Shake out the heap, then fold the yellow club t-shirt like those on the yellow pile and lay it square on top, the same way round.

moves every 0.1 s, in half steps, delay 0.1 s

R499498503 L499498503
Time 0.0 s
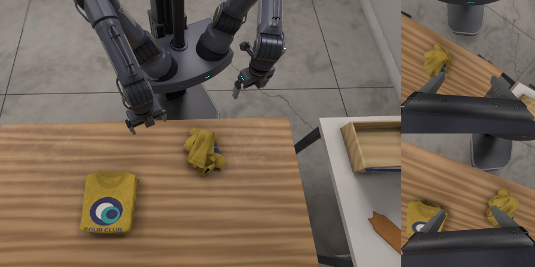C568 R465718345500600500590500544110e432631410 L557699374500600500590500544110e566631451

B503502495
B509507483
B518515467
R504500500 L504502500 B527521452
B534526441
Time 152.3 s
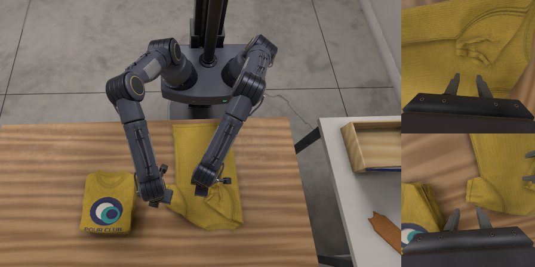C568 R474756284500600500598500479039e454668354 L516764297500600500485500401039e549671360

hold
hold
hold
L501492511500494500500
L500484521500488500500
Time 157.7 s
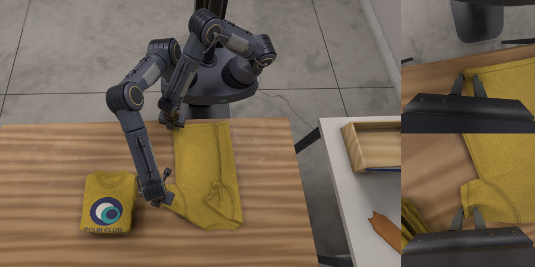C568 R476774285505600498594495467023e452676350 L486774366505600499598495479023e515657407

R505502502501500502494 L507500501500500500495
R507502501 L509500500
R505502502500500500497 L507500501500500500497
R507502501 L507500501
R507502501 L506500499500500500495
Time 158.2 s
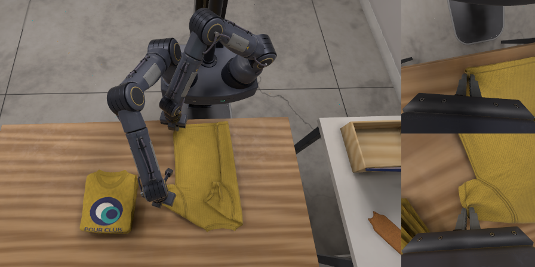C568 R477774284505600498594495467006e453676350 L488774365505600499598495479006e516656407

R507502501 L506500499
R507502501 L507500501
hold
hold
L503500501
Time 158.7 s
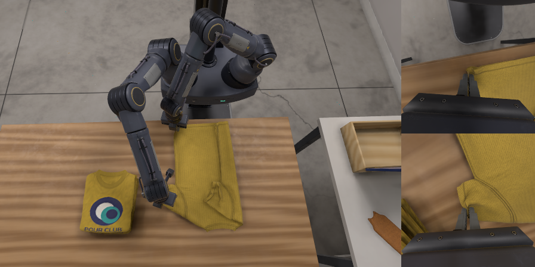C568 R478774284505600498594495467006e454676350 L489774365505600499598495479002e516656407

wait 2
R504496503501498502500 L503496501499500503500
R505488502499498503500 L503492501500500504500
R508474502498494505495 L504488503501498506500
R511462503498492508500 L504484503500498509500
R515456503496492509500 L504480503501498511500
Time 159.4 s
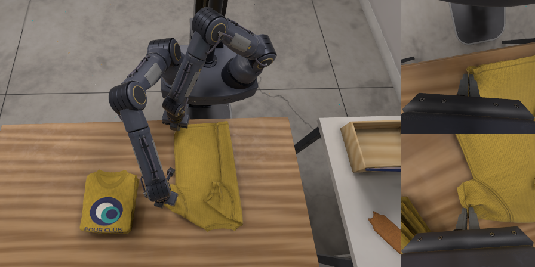C568 R479771284502600497595497470004e455675350 L490773365502600500598498480002e518654406

R518458504496492509500 L508482502502498512500
R523462504499490510500 L511482503502498512500
R529464503497490511500 L513484502502498512500e526480490
R536464503497490511500 L513486502502498512500e526482490
R539466504497492511500 L515486503501498511500e532482483
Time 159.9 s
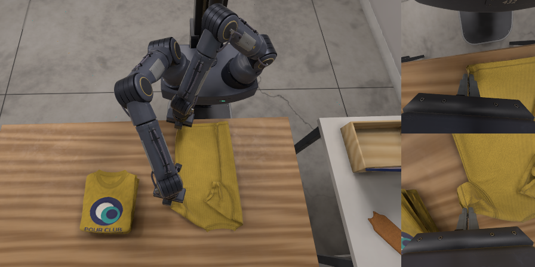C568 R485761285494600494597505478002e460668353 L492768365491600501598509481002e525648404

R541470505498492508500 L518486504501498511500e537480480
R547470506496490509500 L520488503502498512500
R549474505497490511500 L520490503502498512500
R553478505497490511500 L520490503501498511500
R553482505498490508500 L523490504501498511500
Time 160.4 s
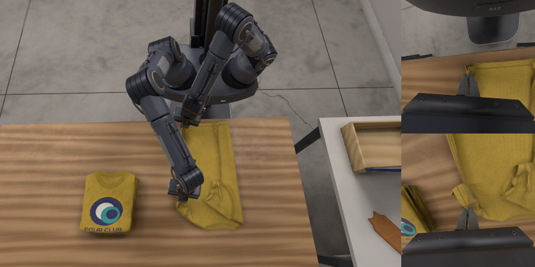C568 R497753285485598490598513486002e469663354 L496765366481598502597519483002e535643399

R553484505498492508500 L523492504502498512500
R556488506497492511500e540506494 L523494504502498512500
R558494507497490511500 L523496504502498512500
R556498506496490509500 L521498505502498512500
R555500504496492509500 L520500503501498511500
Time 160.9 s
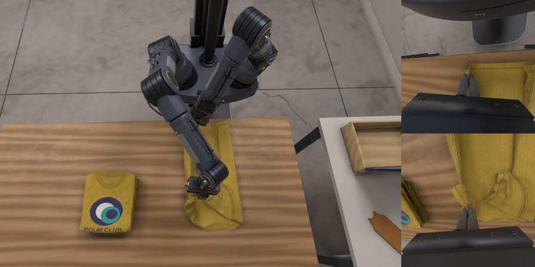C568 R511750287478597486597521494002e480663353 L502764366470595503594530486002e547640392

R553500505496492509500 L520500503503498510500
R551504506497490511500 L522500502502498512500
R550508504497490511500 L523502504502498512500
R549514505498490508500 L520504503501498511500
R544518506496490509500 L515506503501498511500
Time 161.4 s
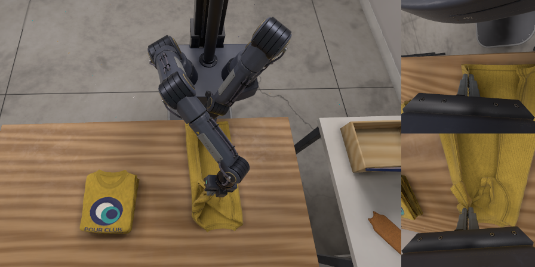C568 R525752288471594481595530501002e493666353 L507764367460592504591540488002e560641383

R537520505496490509500 L514506504502498512500
R534524504496490509500 L514508504502498512500
R531526503497490511500 L513510502502498512500
R524528503497492511500 L510510501501498511500
R517528502498492508500 L508510502501498511500
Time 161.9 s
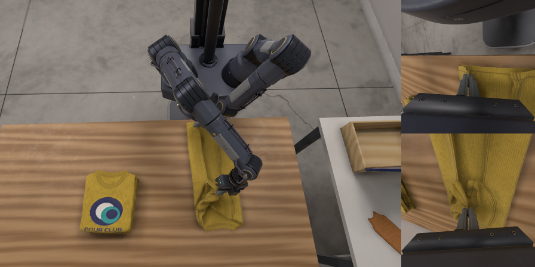C568 R535759288464590475592539509002e504672353 L511767367451587505586550490002e575646373

R513530502498492508500 L505510504501498511500
R511530503498492508500 L502510504501498511500
R506524503497492506500 L501508502502498508500
R501514502 L500506500501498506500
R499506503498498501500
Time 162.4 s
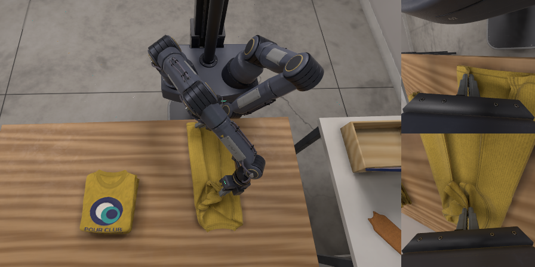C568 R537766289460587471588545514002e510677353 L512769367443582505582557493002e588655365

hold
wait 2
R498498501
hold
R496498500 L496500502
hold
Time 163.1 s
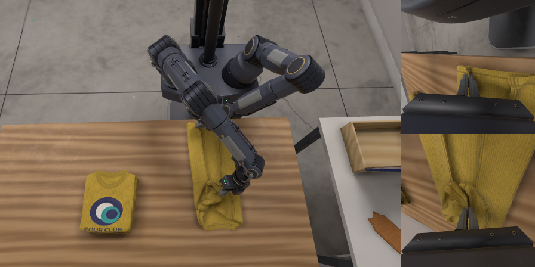C568 R537767288460587470588545514002e510678353 L512770367443582505581558493002e590657364

hold
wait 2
R500492500 L501498502
R500484496 L503498501
R500474491 L505498502
R499470489 L508498502
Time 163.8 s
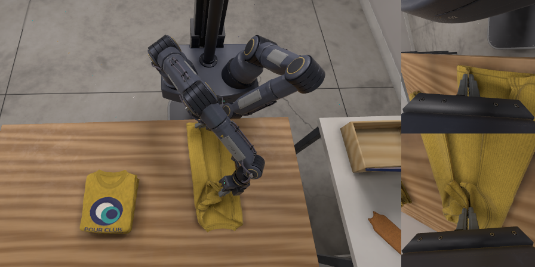C568 R537765288460587470588545514002e510677353 L512770367443582505581558493002e590657364

R499472489 L508496502
R500478491 L508498502
R502488495 L508498502
R504496498 L508500502
R506504503 L505500502
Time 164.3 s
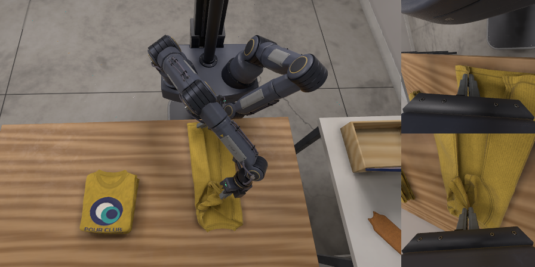C568 R537760285460587470588545514002e510677353 L515769367443582505581558493002e592656365

R512510505 L505500502
R516516505 L506500503
R517520507 L505502504
R513518507 L502502504
R508514507 L501502502
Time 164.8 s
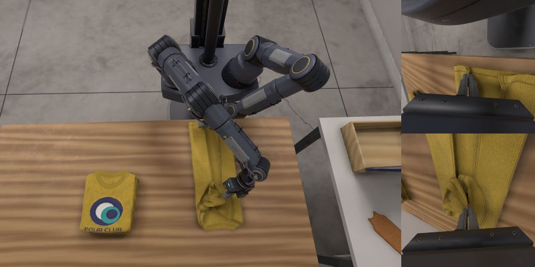C568 R541763286460587470588545514002e513680353 L516770367443582505581558493002e593657365

R504506503
hold
hold
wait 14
R499498503500500500510 L499498503500500500510
R499498503500500500505 L499498503500500500504
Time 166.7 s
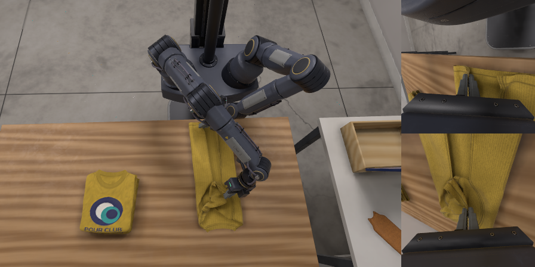C568 R542765286460587470588545514002e514681353 L517770367443582505581558493002e594657365

R499500503500500500515 L499500503500500500512
L498498501
R498500501500500500519 L498496501500500500523
R498500501
R499500503500500500531 L499494503500500500515
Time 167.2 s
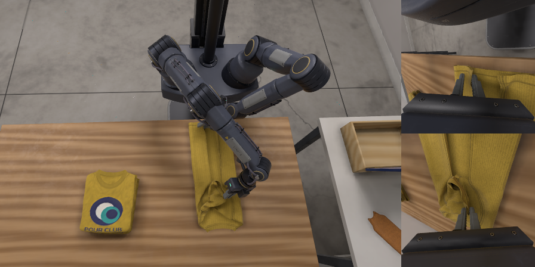C568 R542765286460587470588545514015e514682353 L517770367443582505581558493024e594657365

R508496502 L505488502
R515488503500500500503 L511482503500500500503
R515478503 L520476503500500496500
R509466504 L528468501499500489503
R501454506e493482504 L532456501498500488500
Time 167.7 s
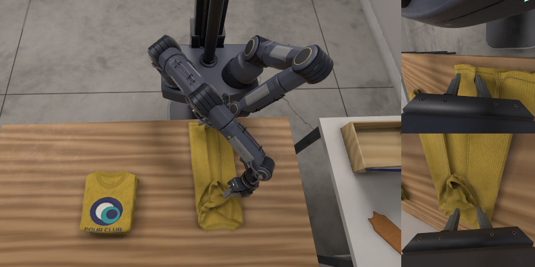C568 R545763286460587470588545514039e516682354 L520765367444583505583556493038e594652370

R499444507e489478504 L536450503500500487500
R498450505 L532456501500500487500
R498462505 L523468501
R497480504 L512484500500500496500
hold
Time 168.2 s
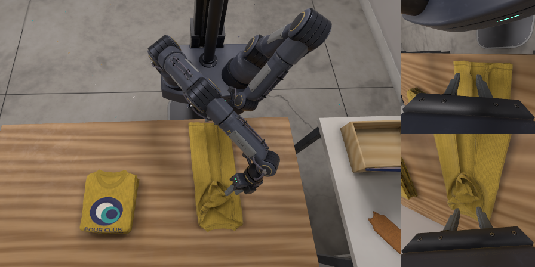C568 R545751287460587470588545514039e514676356 L528755368452588504588548493038e588637389

L498498501
R498498501
hold
R491496500502500499500 L511494499498504496500
R484492500504498495500 L527488495497508495500
R470484498508496489500 L555476484496516489500
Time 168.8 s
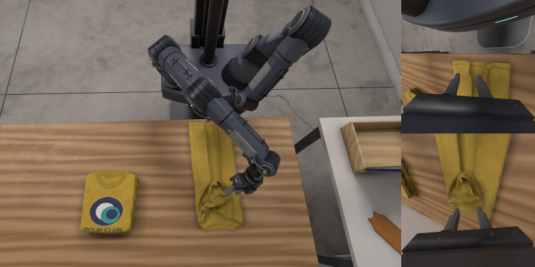C568 R545751287460587471588545514039e513676356 L529754367454589505588546491038e588636391

R457478496509492484500 L580468475495522482500e504478545
R446476493513492482500 L593462465494526476500e506482545
R444480494515492481500 L592464459494528476500e509490529
R446486493514492479500 L585472451494530476500
R443488492514492479500 L578478446493530474500
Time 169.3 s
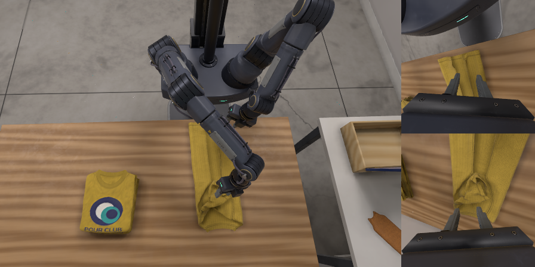C568 R534746285474594478592531524039e497668353 L549747360469595508591532472038e590631401

R446492493514488483500 L564488442493530479500
R443496492512484489500 L554494436491530484500
R443502492511480492500 L548500428492528489500
R442504490511478494500 L542500422492528490500
R444506490509476495500 L538500415493528492500
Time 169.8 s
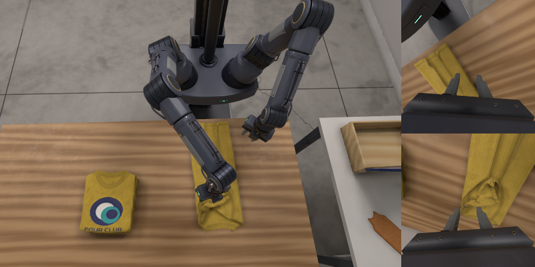C568 R519745283490599487591515538039e480666351 L566744343487599507583514446038e590633396

R444508490509476495500 L537500409493528492500
R443512492511478494500 L534502404492528493500
R443514492511478494500 L529502400492528493500
R445518491509478495500 L523502396493528492500
R449520489509478495500 L518502395493526492500
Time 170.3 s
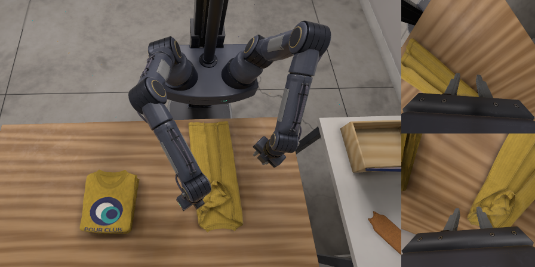C568 R504748279497600495582506558039e469670350 L576744319495600504567506426038e588641381

R459518493507484496500 L511502416495520496500
R476512497504490498500 L506502444496512497500
R489504501 L503500473496506497500
R496500502500498500500
L500498500498500501500
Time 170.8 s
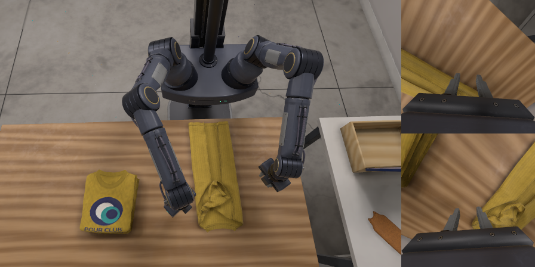C568 R495752277500600500573500568039e465675348 L579745299500600501554501416038e586651369

hold
hold
R499498503 L499498503
hold
R500498504 L500496504
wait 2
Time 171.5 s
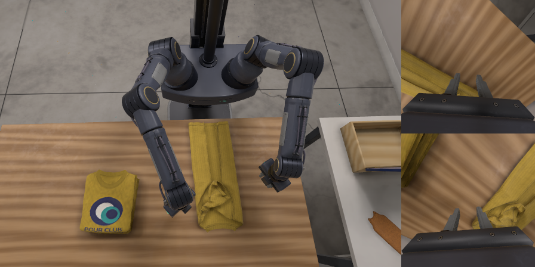C568 R495752277500600500573500568039e464675348 L579745299500600500554500416038e587651369

hold
B503500500
B512498500
B524497500
B529497500
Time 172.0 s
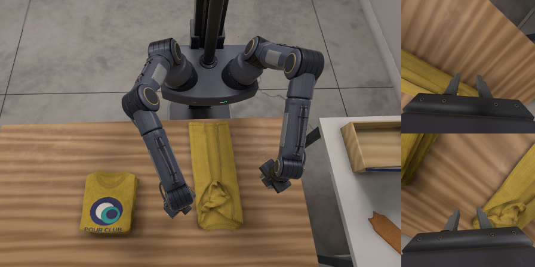C568 R495751275500600499573501568039e464675346 L579744296500600500554500416038e587651367

B522498500
hold
hold
hold
L500500500
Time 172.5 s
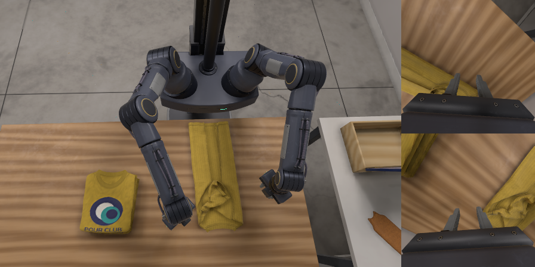C568 R494751267500600500573501568039e464674337 L578744289500600500554500416038e586651359

hold
hold
hold
R508498510500496500503
R518500515500490500507
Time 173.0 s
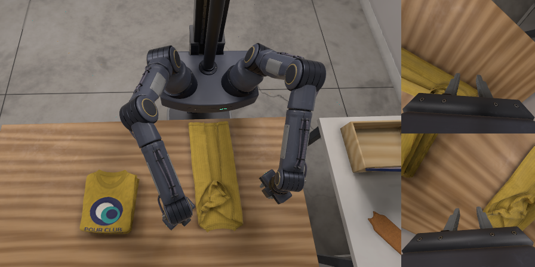C568 R495752267500600500573500568039e464675337 L578745289500600500554500416038e586651359

R532502526500480500500
R544504535500472500512
R546506539500466500500
R545508537500464500505
R541512533500466500500
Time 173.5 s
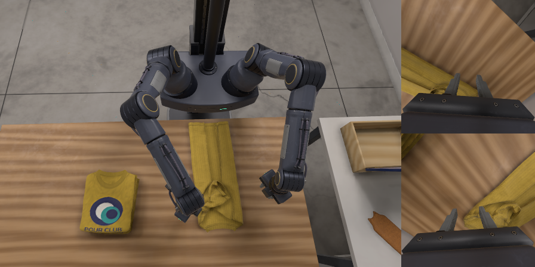C568 R504753275500600500555500583056e465672339 L579745289500600500554500416038e586651359

R537516530500466500505
R531516527500466500500
R528518521500466500500
R520522516500474500500
R514526513500480500500
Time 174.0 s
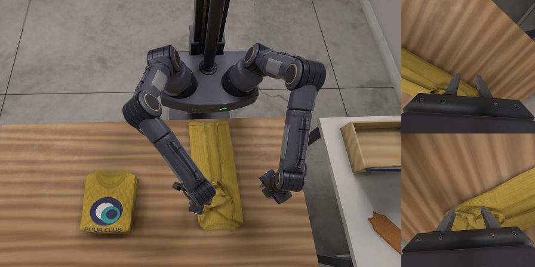C568 R513758281499600500527500596061e467671339 L578745289500600500554500416038e586651359

R509534509499490498500
R508542510499496498503
R508538507500500500500
R512526505
R521514500
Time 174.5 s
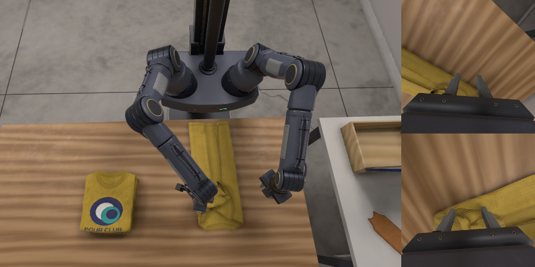C568 R516768283500600500521500598061e468675337 L578745289500600500554500416038e586651359

R530504497
R542500493500500500497
R550498491e534526488
R553498492500500500509
R550500491
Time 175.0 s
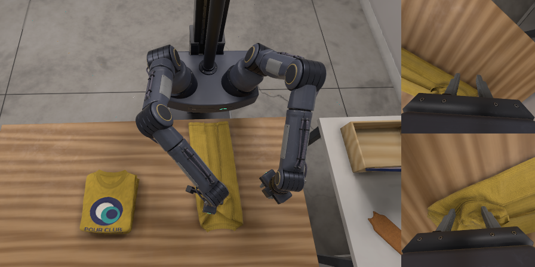C568 R526769281500600500521500598061e475679334 L579745289500600500554500416038e586651359

R551500493
R552500495
R549498494
R545498491499500498497
R537496493499500498496
